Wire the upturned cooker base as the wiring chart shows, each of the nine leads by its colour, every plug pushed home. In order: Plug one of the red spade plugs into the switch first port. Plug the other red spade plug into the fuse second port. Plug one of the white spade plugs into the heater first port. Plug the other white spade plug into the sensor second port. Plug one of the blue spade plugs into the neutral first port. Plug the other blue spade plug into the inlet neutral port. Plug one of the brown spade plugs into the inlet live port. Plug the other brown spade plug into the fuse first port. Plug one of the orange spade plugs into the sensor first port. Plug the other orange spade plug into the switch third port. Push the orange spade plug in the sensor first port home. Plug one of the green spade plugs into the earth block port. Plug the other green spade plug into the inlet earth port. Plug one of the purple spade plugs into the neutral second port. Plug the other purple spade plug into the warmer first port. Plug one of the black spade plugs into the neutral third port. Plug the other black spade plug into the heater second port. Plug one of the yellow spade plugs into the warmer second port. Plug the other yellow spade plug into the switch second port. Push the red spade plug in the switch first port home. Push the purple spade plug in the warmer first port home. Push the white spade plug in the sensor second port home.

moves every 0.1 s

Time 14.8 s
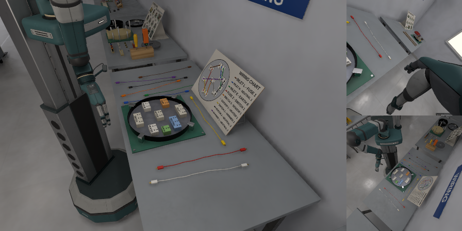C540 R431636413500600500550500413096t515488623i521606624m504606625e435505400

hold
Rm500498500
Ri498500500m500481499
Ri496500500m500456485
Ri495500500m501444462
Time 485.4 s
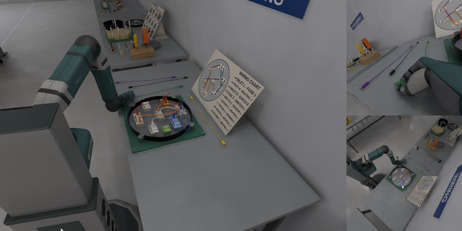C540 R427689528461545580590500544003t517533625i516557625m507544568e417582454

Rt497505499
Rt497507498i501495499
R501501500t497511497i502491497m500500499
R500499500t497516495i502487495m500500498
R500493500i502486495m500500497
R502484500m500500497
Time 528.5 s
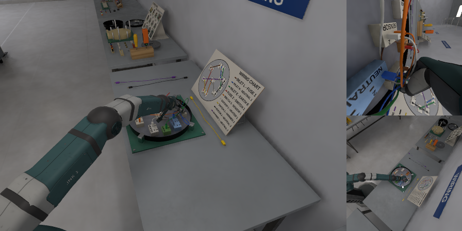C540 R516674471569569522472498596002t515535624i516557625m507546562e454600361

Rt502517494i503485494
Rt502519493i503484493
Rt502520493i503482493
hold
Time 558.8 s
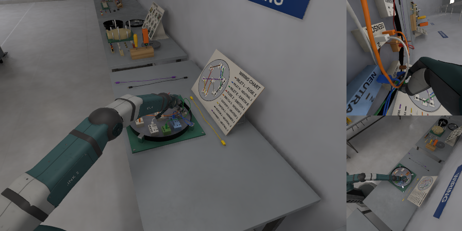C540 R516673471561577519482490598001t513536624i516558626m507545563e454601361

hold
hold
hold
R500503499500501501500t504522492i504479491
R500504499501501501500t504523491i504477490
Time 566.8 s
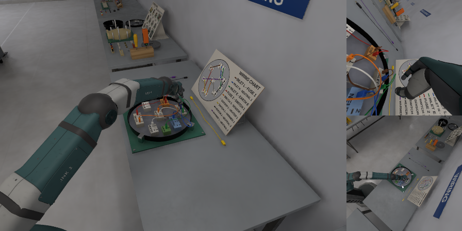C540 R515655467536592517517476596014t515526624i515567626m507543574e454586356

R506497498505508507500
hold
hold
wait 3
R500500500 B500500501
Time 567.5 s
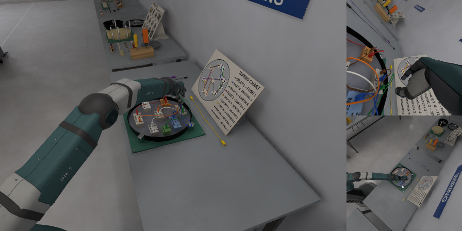C540 R515654467533593518522474594014t515526624i515567626m507543574e455585356

B500500511
B500500528
R498500501 B500500546
B500500554
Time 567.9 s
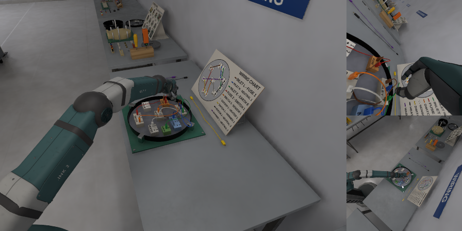C540 R502654474531593520515474595014t515526624i515567626m507543574e449585358

R499500500500500500500 B500500551
B500500536
R501500500 B501500517
R503500500 B506500505
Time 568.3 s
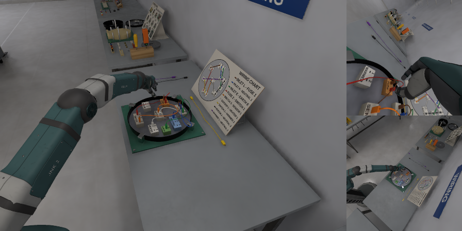C540 R479654482529593523505474597014t515526624i515567626m507543574e439585362

R502500500 B516500504
B527500508
B538500512
B547501516
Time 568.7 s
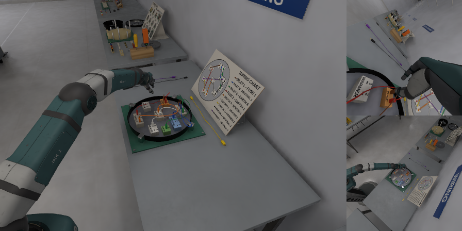C540 R474654492529593524503474597014t515526624i515567626m507543574e436585372

B555501520
B561501521
R499500500 B566501522
B570502524
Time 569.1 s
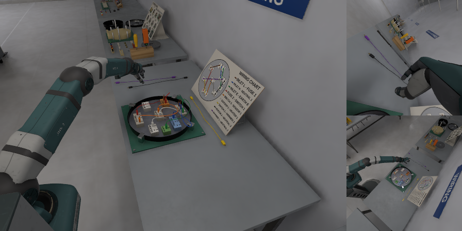C540 R456654519527593525497474597014t515526624i515567626m507543574e425585397

B572502525
B571502524
B569501522
B564501521
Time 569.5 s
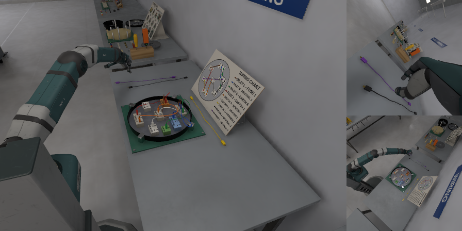C540 R433654551525593527490475596014t515526624i515567626m507543574e411585426

B559501520
B552501519
R501499499 B543501514
B533501511
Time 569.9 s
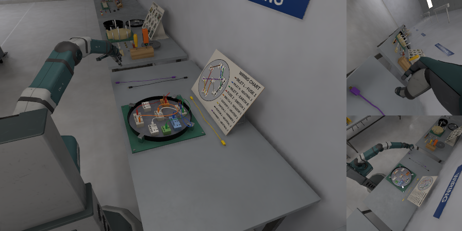C540 R414654573524593528485475596014t515526624i515567626m507543574e399585447

R501499499 B522500507
B511500503
hold
hold
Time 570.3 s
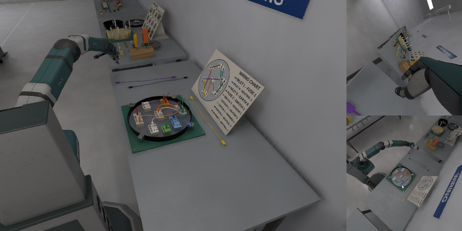C540 R410654579524593529484475595014t515526624i515567626m507543574e396585452

hold
hold
hold
hold
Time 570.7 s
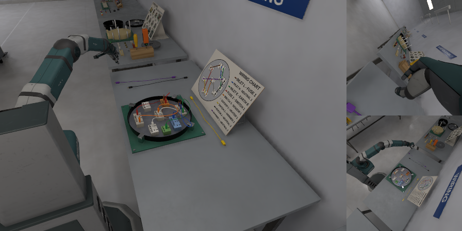C540 R410654578523593529484474595014t515526624i515567626m507543574e396585452

R496509493495499500500
R492521486490498500500
R488533477485498500500
R487541473483498501500
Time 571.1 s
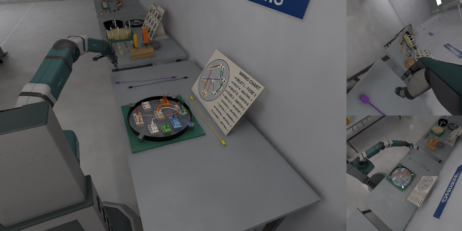C540 R407662573523596518482486597014t515526624i515567626m507543574e395586453

R490543478486498501500
R495540487491499500500
R499532494
R501522498
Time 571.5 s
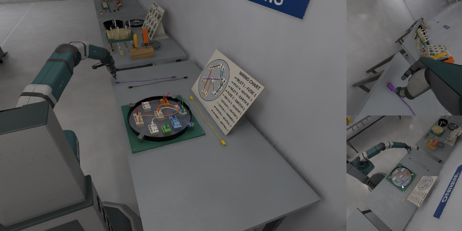C540 R404678566522597505480500598014t515526624i515567626m507543574e394592455

R501511500
hold
hold
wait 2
R501506500t500502499i500497499
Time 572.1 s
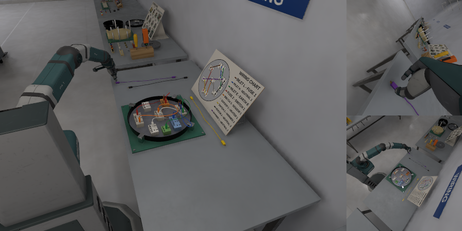C540 R404681566522597505480500598014t515526624i515567626m507543574e394594455

R503512500t501506499i501492498m500500499
R504516500t500501500i500497500m499500500
R504515501500501500500t500505499i500495499m500500499
R502514500t500509498i501492498m500500497
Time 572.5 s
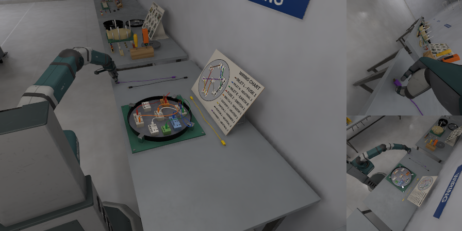C540 R406686566522597504481500598008t516530624i516562625m506543573e395598456

R500510500t500500501i500499500m500500501
R500506500t500502500i500498500m500501500
Rt500495502i499507502m500500502
Rt500494502i499507502m500500501
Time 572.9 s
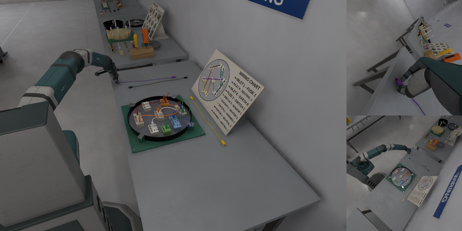C540 R406688566522597505481500598003t515533623i516559624m507544573e395599456

Ri499508502
Rt500493501i499508501
Rt500502501i500498501
R500506499499500500500t500504500i500496500
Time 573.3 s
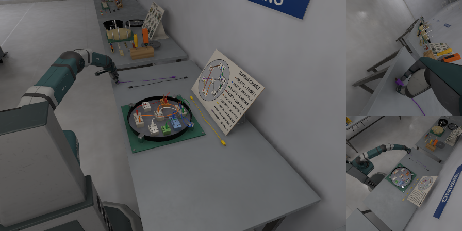C540 R406688566522597505481499598007t515531624i515563625m507543574e395599456

hold
Rt500507499i501492499
R500506498
Rt501500500i501496499
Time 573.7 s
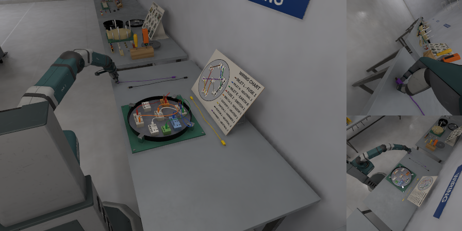C540 R406688566522597505481499598001t515536624i515561627m507543574e395599456

Rt501503499i501493498
Rt501508497i502489496m500500497
Rt501512496i502486495
Rm500500497
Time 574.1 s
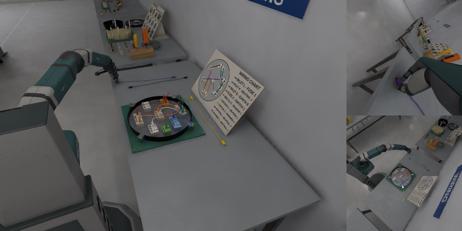C540 R406688566522597505481499598000t515537624i516560626m507543572e395599456

Rm500500497
Rm500500497
Rm500500497
R501506498498501501500t501510497i502488496m500500497
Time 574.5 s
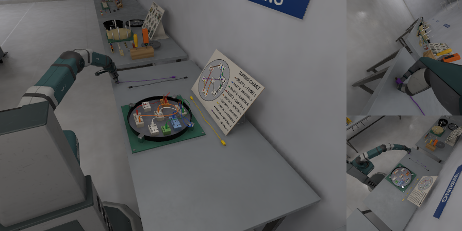C540 R406688566522597505481499598000t515537624i516560626m507544568e395599456

R501504499498505504500t501508498i502490497m500500497
R501502500498511509500t500506498i501491497m500500497
R502503500498520515500i501492498m500500497
R504503500499526519500t501505498i501493498m500501498
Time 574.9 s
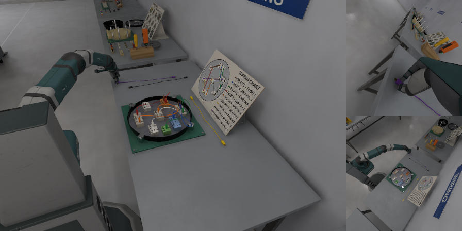C540 R406688567507600501502499600001t514535624i516559626m507544564e396601456

R504504499501529521500t501505499i501494499m500501500
R504504498503530522500i501495499m500500501
R504504497506530522500i501496499m500500502
R504505497509529522500t502505499
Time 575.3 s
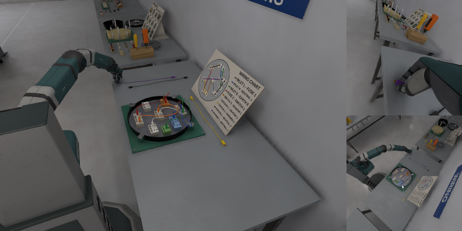C540 R406688566479597510542499591001t513535624i516559626m507544565e398598456

R504506496512528522500m500500502
R503507496515527522500t503504499
R503508496518524522500
R503509497521522522500
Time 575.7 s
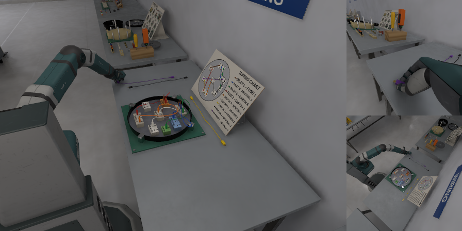C540 R407688566460581542572499570001t516536624i516560626m507544567e399593454

R504509498524519521500m500500501
R504509498525516521500t499504499
R503508497522511517500
R502507497517507512500
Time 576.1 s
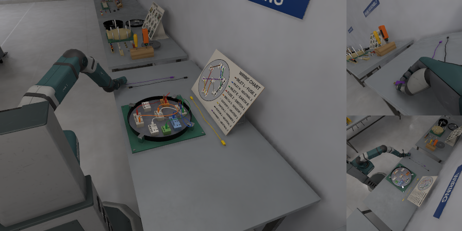C540 R408689567454551573584499554002t517535624i516559626m507544568e399597455

R502505498509504507500
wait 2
R500502500500500500500
hold
Rt498507498i500495498
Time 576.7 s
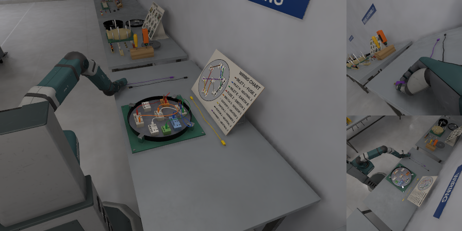C540 R408689566454545576585500552002t517535625i516559626m507544568e400600456

Rt498511497i501490497
R500500500t499516495i502486495m500500498
R499493500m500500497
R500484500i502485495
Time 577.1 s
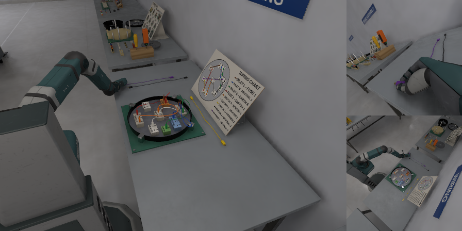C540 R408688566454545576585500552000t516536624i516559626m507544566e400599456

R505469498499500499500t500510497i501489497m500500497
R511457496498501499500t500506498i501493498m500501498
R518447495498502498500t500507498i501492498
R523443493497503498500t501509497i502490497
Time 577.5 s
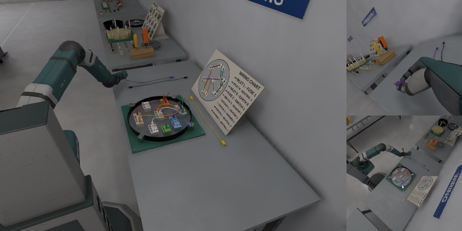C540 R412672565455547576586500551002t515536624i516559626m507545563e401585451

R526442492496503498500t501508497i501492497
R526442491496503498500t501510497i502490497
R525442491496503498500t501511496i501489496
R526442491496503498500t501513496i502488496
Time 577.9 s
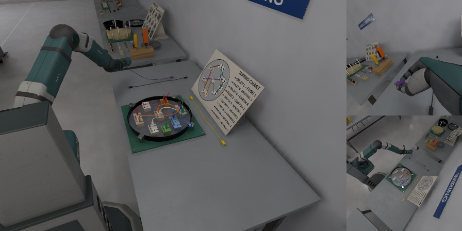C540 R423649561460552575588500547001t515536624i516559626m507545563e403567442

R525441490496503498500t501514495i502486495
R526441490496503498500t501512496i502488496m500500499
R526442489496503498500t501508498i501492498
R527443489496503498500
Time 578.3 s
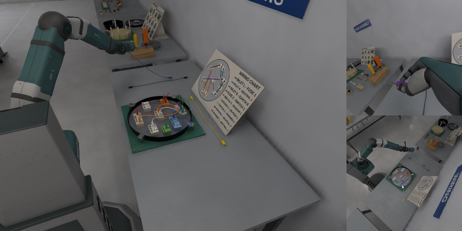C540 R433625557465557574590500543001t515536624i516559626m507545563e404554431

R530445489497503498500t501507498i501493497m500499501
R534447489497504498500i501492497
R536448488497504499500
R536448488497505499500i501493498
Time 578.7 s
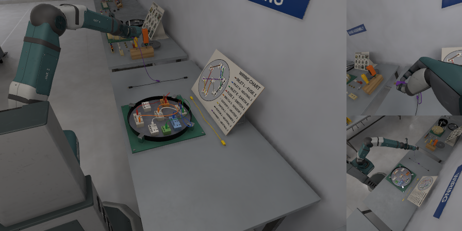C540 R447603552470561573592500538001t515536624i516559626m507544564e406548422

R536449486497505499500
R534451483496504499500
R525455473497504499500
R514460462498504499500
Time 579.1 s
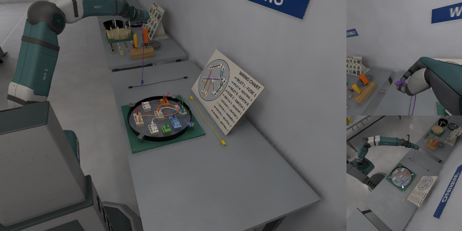C540 R460583545475565572595500533001t515536624i516559626m507544564e408544416

R503465451499503499500
R496469445499503500500t501509497i501491497
R492471443499503500500t501510497i501490497
R490471443499503500500t501511496i502488496
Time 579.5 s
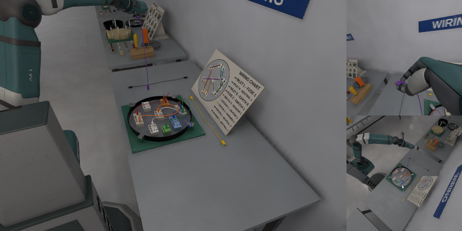C540 R459569524479565573596500528001t515536624i516559626m507544564e401534398

R489472444498503500500t501513496i502487496m500501499
R488473446498503500500t502514495i503485495
R490478456
R492484468t502514495
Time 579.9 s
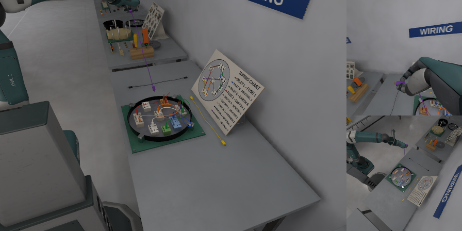C540 R455558502482566573597500524001t515536624i517559626m507545563e391530379

R496492484499501500500
Rt502512496i501487495
R500500500499500500500t501508498i500491497
Rt501506499i500493498
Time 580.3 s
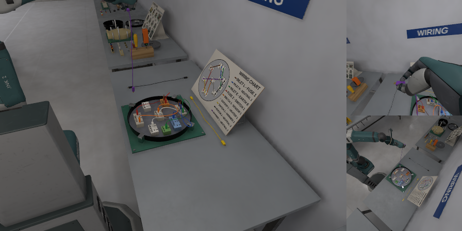C540 R454556498483567572597500523001t515536624i516559626m507545563e389529376

Rt501507498m499499501
hold
hold
hold
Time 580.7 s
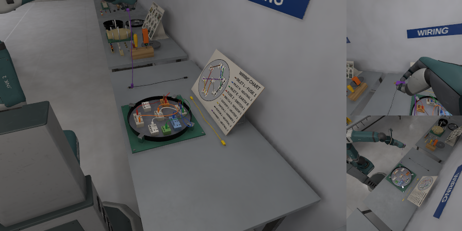C540 R454556498482567572597500524001t515536624i516559626m506544564e389529376

hold
hold
hold
hold
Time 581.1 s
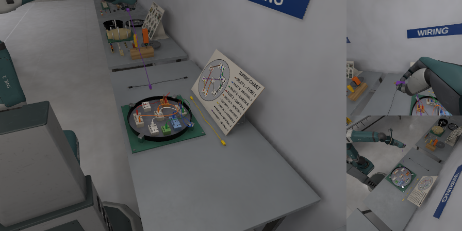C540 R454556498482567572597500524001t515536624i516559626m506544564e389529376

hold
hold
B497500499
B490500496
